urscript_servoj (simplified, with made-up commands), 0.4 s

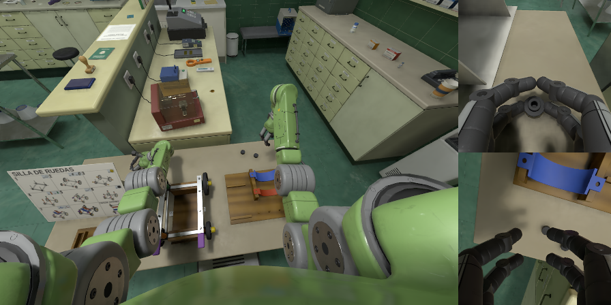R joints 9 4 70 39 117 149 2, 549 -283 186, -2 -3 -100, -29 96 -2, 29, tips 19 -23 147, 18 23 146, -18 22 146, -18 -23 147. L joints 6 31 23 9 94 83 -4, 590 460 20, 3 84 -55, 100 -3 0, 0, tips 18 10 143, 18 -6 142, -18 -19 146, -18 19 146. Torso joints 781. Base. Head -8 56. Camera 105 -10 787, 55 -8 -83, -14 -99 0
right: servoj([0.1630, 0.0629, 1.2191, 0.6746, 2.0445, 2.5963, 0.0386])
right: rq_move(196)
right: set_thumb([0.019, -0.023, 0.147])
right: set_index([0.018, 0.023, 0.146])
right: set_middle([-0.018, 0.022, 0.146])
right: set_ring([-0.018, -0.023, 0.147])
left: servoj([0.1051, 0.5484, 0.4052, 0.1560, 1.6425, 1.4406, -0.0751])
left: rq_move(255)
left: set_thumb([0.018, 0.010, 0.143])
left: set_index([0.018, -0.006, 0.142])
left: set_middle([-0.018, -0.019, 0.146])
left: set_ring([-0.018, 0.019, 0.146])
set_torso([0.781])
set_base([0.000, 0.000, 0.0000])
set_head([-0.1396, 0.9791])

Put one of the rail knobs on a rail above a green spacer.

right: servoj([0.1637, 0.0610, 1.2166, 0.6781, 2.0469, 2.5938, 0.0401])
right: rq_move(195)
left: servoj([0.0634, 0.4321, 0.4844, 0.3240, 1.6589, 1.5568, -0.2496])
left: set_thumb([0.018, 0.009, 0.143])
left: set_middle([-0.018, -0.005, 0.141])
left: set_ring([-0.018, 0.006, 0.141])
set_torso([0.782])
set_base([0.000, 0.000, -0.0001])
set_head([-0.1382, 0.9790])
